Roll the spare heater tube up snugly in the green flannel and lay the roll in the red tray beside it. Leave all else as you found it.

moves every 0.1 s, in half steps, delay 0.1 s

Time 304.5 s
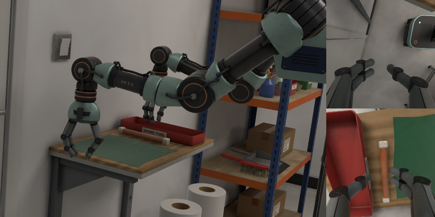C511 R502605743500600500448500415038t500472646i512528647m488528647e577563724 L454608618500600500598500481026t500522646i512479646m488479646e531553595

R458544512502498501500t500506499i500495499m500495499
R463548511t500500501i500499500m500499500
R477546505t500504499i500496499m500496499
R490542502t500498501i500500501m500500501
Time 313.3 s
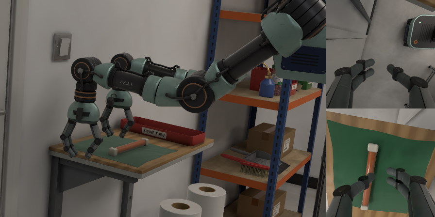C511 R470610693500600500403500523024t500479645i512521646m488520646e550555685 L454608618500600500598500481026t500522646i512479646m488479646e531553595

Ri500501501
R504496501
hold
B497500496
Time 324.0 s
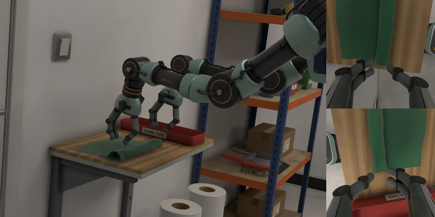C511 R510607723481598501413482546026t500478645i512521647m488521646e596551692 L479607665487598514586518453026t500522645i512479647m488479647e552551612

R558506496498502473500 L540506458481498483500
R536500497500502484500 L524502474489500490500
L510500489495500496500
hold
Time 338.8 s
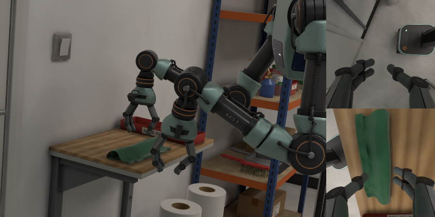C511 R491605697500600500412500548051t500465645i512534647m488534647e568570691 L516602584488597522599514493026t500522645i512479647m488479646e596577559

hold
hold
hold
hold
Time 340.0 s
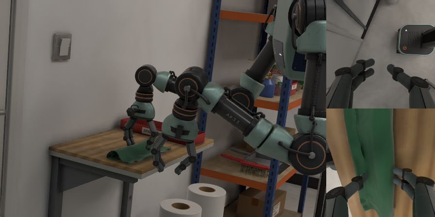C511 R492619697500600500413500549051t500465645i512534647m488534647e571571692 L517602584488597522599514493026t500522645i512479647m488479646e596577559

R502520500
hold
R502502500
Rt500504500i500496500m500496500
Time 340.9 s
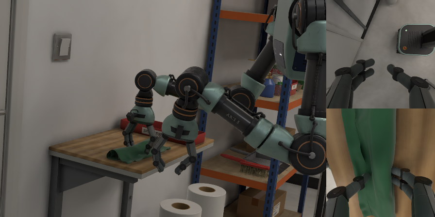C511 R492622697500600500413500549043t500469645i512530647m488530647e571571692 L517602584488597522599514493026t500522645i512479647m488479646e596577559

Rt500505500i500495500m500495500
Ri500495500m500495500
Rt500504500i500495500m500495500
Rt500504500i500495500m500495500
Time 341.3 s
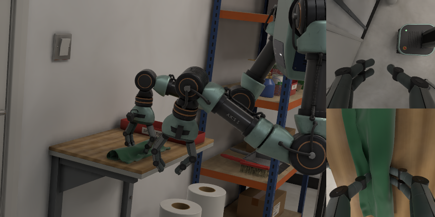C511 R492622697500600500413500549034t500474645i512524647m488525647e571571692 L517602584488597522599514493026t500522645i512479647m488479646e596577559

Rt500504500i500495500m500495500
Rt500504500i500495500m500495500
Rt500504501i500494500m500495500
Rt500504501i500494500m500495500
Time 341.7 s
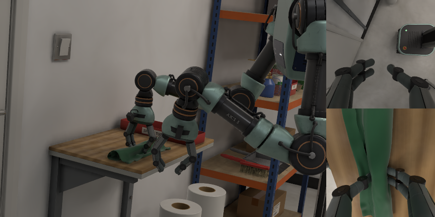C511 R492622697500600500413500549024t500478645i512520647m488520647e571571692 L517602584488597522599514493026t500522645i512479647m488479646e596577559

Rt500504501i500494500m500494500
Rt500500499i500493499m500494499
Rt500500499i500492499m500492499
Ri500491499m500492499
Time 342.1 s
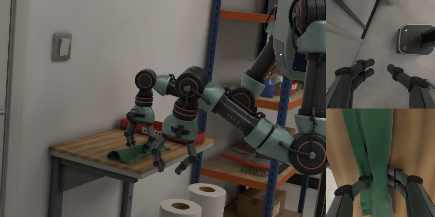C511 R492621697500600500413500549022t500479646i512518648m488518648e571571692 L517602584488597522599514493026t500522645i512479647m488479646e596577559

Ri500492499m500492499
Rt500501500i500491499m500492499
Ri500491498m500491498
Ri500491498
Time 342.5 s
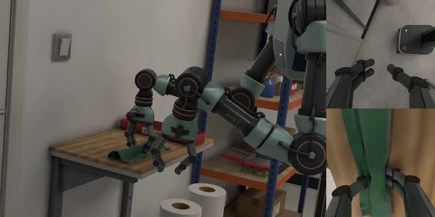C511 R491621698499600500413499549022t500474646i512513648m488514648e571571692 L517602584488597522599514493026t500522645i512479647m488479646e596577559

Ri500495498m500495498
Rt500511497i500491496m500491496
Rt500517494i500486494m500486494
Rt500521492i500483492m500483492
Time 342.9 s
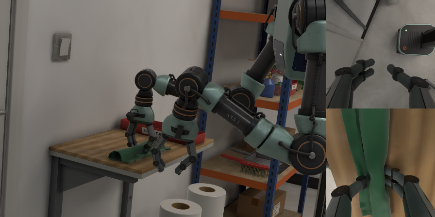C511 R492621697499600500413500549021t500474646i512512648m488512648e571571692 L517602584488597522599514493026t500522645i512479647m488479646e596577559

Rm500483493
Rt500516494i500486494m500487494
R502498500
R502480500
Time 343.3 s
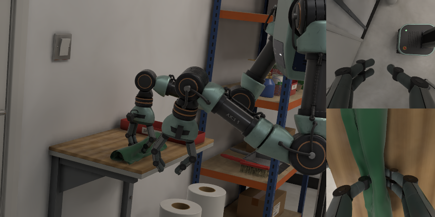C511 R492622697500600500413500549008t500482643i512507646m488507646e571571692 L517602584488597522599514493026t500522645i512479647m488479646e596577559

R502460500
R502444500t500508498i500492497m500493498
R502438500
R502440500i500492496m500492497
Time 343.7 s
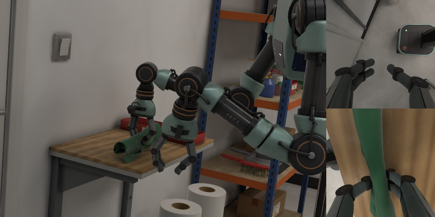C511 R492614697500600500413500549000t500488642i512502644m488502644e571571692 L517602584488597522599514493026t500522645i512479647m488479646e596577559

R502446500t500509497i500490496m500491496
R502468500
hold
Rt500510496m500491496
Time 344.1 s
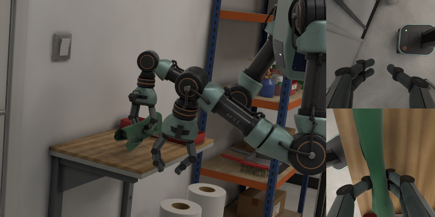C511 R492606697500600500413500549000t500488643i512501645m488502644e569570692 L517602584488597522599514493026t500522645i512479647m488479646e596577559

hold
hold
Rm500490496
R500498500
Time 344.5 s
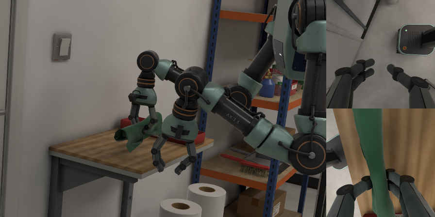C511 R492606697500600500413500549000t500488643i512501645m488502644e568570692 L517602584488597522599514493026t500522645i512479647m488479646e596577559

hold
Ri500490495
hold
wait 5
R504496516500484500500
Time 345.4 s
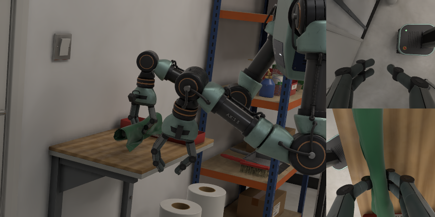C511 R492606697500600500413500549000t500488643i512501645m488502645e568570692 L517602584488597522599514493026t500522645i512479647m488479646e596577559

R506496534498468500500
R507496543498462498500
R507498545496460498500
R507498541496460498500
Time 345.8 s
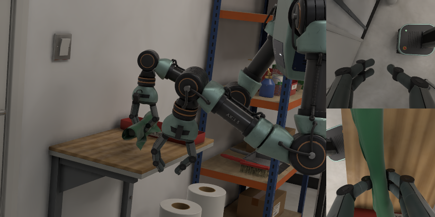C511 R493606704501600499404501529000t500488643i512501645m488502645e568570697 L517602584488597522599514493026t500522645i512479647m488479646e596577559

R507496543498460500500
R507496541498460500500
R509496541498462498500
R507496541496462498500
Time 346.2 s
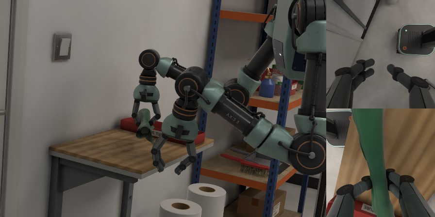C511 R494606713502600497400502500000t500488643i512501645m488501645e569568706 L517602584488597522599514493026t500522645i512479647m488479646e596577559

R507496543496460500500
R507498543498460500500
R509498543498460498500
R507496539498460498500
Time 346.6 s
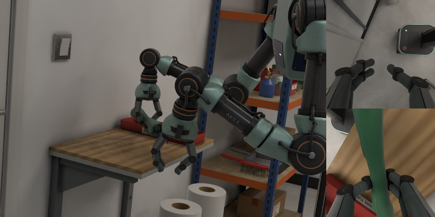C511 R495606722504600495404502472000t500488643i512501645m488501645e570566714 L517602584488597522599514493026t500522645i512479647m488479646e596577559

R507496541498460500500
R507496541498462500500
R509496543496460498500
R507496541496460498500
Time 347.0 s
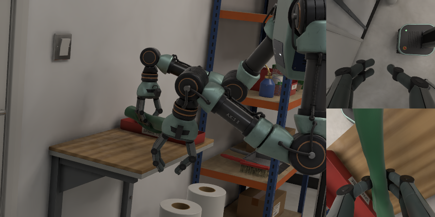C511 R496605730506600495416502446000t500488643i512501645m488501645e570564721 L517602584488597522599514493026t500522645i512479647m488479646e596577559

R507496539498460500500
R507496539498460500500
R507496539498464500500
R505496524498478500500
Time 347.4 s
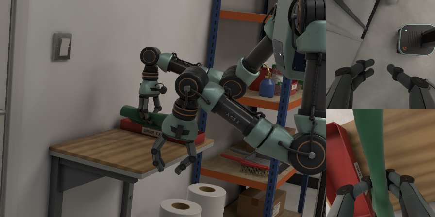C511 R497605739508600494435501424000t500488643i512501645m488501645e570561726 L517602584488597522599514493026t500522645i512479647m488479646e596577559

R503496508500492500500
hold
hold
hold
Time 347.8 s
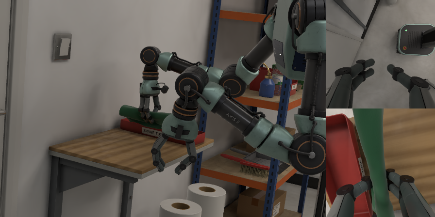C511 R497605741508599494440501420000t500488643i512501645m488501645e570559728 L517602584488597522599514493026t500522645i512479647m488479646e596577559

hold
R504498498
hold
hold
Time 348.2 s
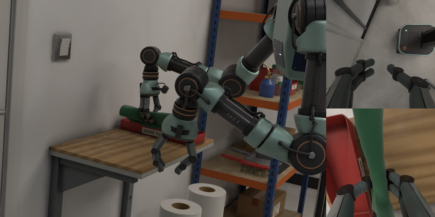C511 R498605741508600495440501420000t500488643i512501645m488501645e570560728 L517602584488597522599514493026t500522645i512479647m488479646e596577559

R502496498
hold
hold
R504498502
R512506515
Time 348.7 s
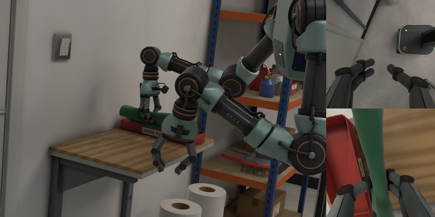C511 R498605741508600495440501420000t500488643i512501645m488501645e570560728 L517602584488597522599514493026t500522645i512479647m488479646e596577559

R522514532
R529520543
R530518547500498500500
R530512545
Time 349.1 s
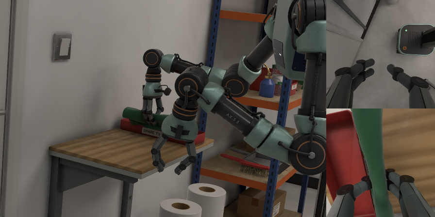C511 R501608746508600495440501420000t500488643i512501645m488501645e573559732 L517602584488597522599514493026t500522645i512479647m488479646e596577559

R527504539
R524504535
R522508532
R519512528
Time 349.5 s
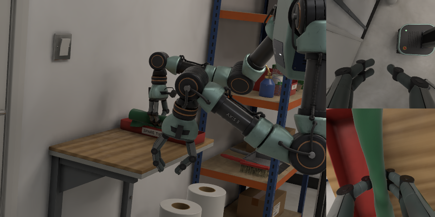C511 R506611755509599495440501420000t500488643i512501645m488501645e578557738 L517602584488597522599514493026t500522645i512479647m488479646e596577559

R517516526
R517520522
R514522518
R512522515
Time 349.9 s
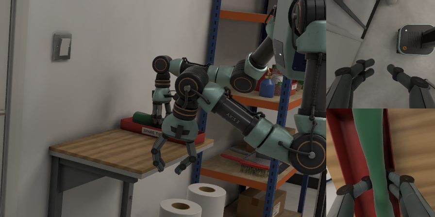C511 R510615761509599495440501420000t500488643i512501645m488501645e581556740 L517602584488597522599514493026t500522645i512479647m488479646e596577559

R512520515
R514514516
R514508516
R509502511
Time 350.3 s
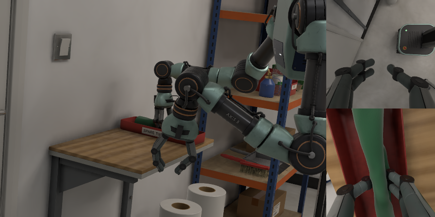C511 R512619765509599494440501420000t500488643i512501645m488501645e582555741 L517602584488597522599514493026t500522645i512479647m488479646e596577559

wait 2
R502496498
Ri500491496
Rt500505498i500498498m500499498
Rt500494501i500513501m500513501
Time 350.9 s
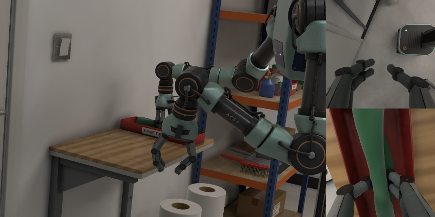C511 R513620766509599495440501420000t500488643i512501645m488501645e582555741 L517602584488597522599514493026t500522645i512479647m488479646e596577559

Rt500487503i500521502m500521502
Rt500485503i500524502m500523502
Rt500487503i500520501
Ri500510500m500509500
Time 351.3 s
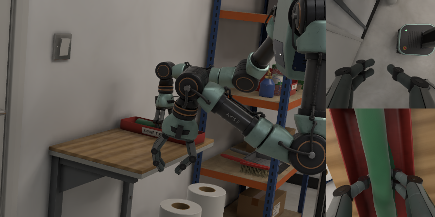C511 R513620766509599495440501420024t500477645i512518647m488519647e582555741 L517602584488597522599514493026t500522645i512479647m488479646e596577559

Rt500498500i500502500m500502500
Rt500497499i500502500m500504500
R502490498i500502500
R502482498t500497500i500503500m500504500
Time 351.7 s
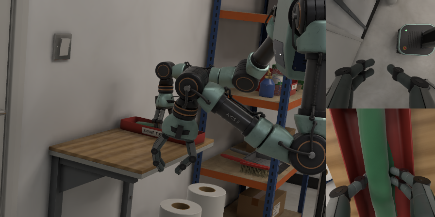C511 R513620766509599495440501420039t500471646i512528647m488527647e582555742 L517602584488597522599514493026t500522645i512479647m488479646e596577559

R502474500t500490500i500511500m500511500
R502470498t500487500i500514500m500514500
R502456498i500512500
R504442498
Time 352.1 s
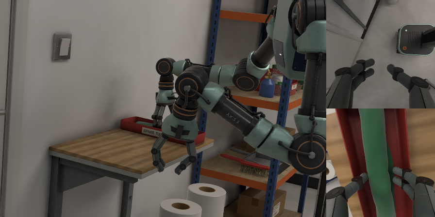C511 R513616766509599495440501420057t500462646i512536647m488536647e583554743 L517602584488597522599514493026t500522645i512479647m488479646e596577559

R513432492
R526432485
R547442472
R564452462
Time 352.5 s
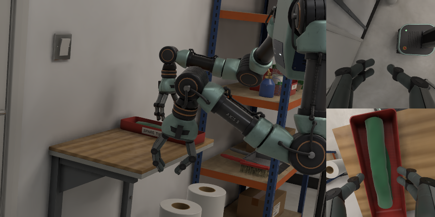C511 R515603765508600495440501420069t500456645i512543647m488543647e588550749 L517602584488597522599514493026t500522645i512479647m488479646e596577559

R564464462
R551474470
R530484480
hold
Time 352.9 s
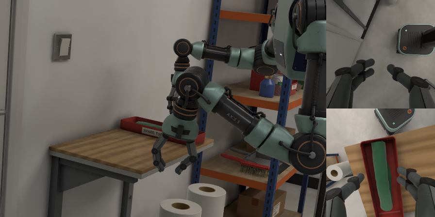C511 R527596758508600496441501420069t500456645i512543647m488543647e601539758 L517601584488597522599514493026t500522645i512479647m488479646e596577559

hold
hold
hold
hold
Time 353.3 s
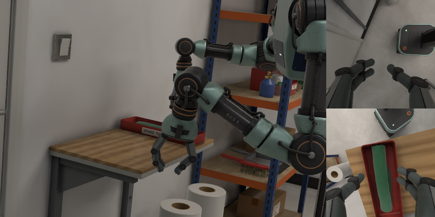C511 R528595757509599495440501420069t500456645i512543647m488543647e602536760 L517602584488597522599514493026t500522645i512479647m488479646e596577559

hold
hold
hold
hold
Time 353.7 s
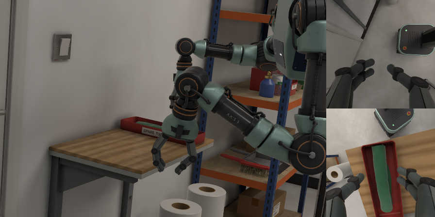C511 R528595757509599495440501420069t500456645i512543647m488543647e603536760 L517601584488597522599514493026t500522645i512479647m488479646e596577559

hold
hold
hold
hold
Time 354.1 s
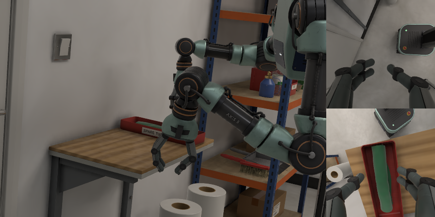C511 R528595757509599495440501420069t500456645i512543647m488543647e602536760 L517602584488597522599514493026t500522645i512479647m488479646e596577559

hold
